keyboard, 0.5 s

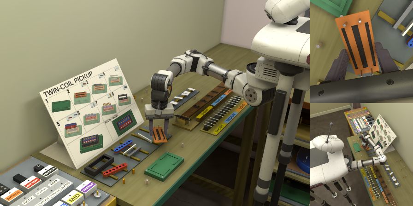R 37 829 1362, 0 100 0, -99 0 -17, 49. Base. Camera 910, 1 45 89, 100 -3 0

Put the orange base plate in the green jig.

> d16 f2 s74 e21 x8
